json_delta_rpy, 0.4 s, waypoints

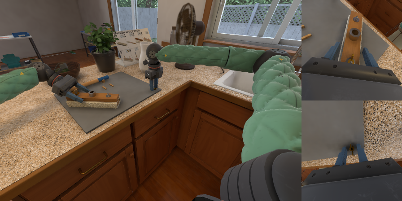R 696 -450 24, 0 0 -100, 30 -95 0, 30. L 766 -74 61, -49 -65 -58, -80 60 0, 70. Base. Camera 136 -53 407, 68 -46 -57, -55 -83 0

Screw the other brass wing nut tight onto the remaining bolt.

{"right": {"position": {"x": 0.1, "y": -0.1, "z": 0.1}, "rotation": {"roll": 0.0, "pitch": 0.0, "yaw": -0.3}, "grip": 0.00}, "left": {"position": {"x": -0.2, "y": 0.2, "z": 0.3}, "rotation": {"roll": -0.3, "pitch": -0.5, "yaw": 0.0}, "grip": 0.34}}
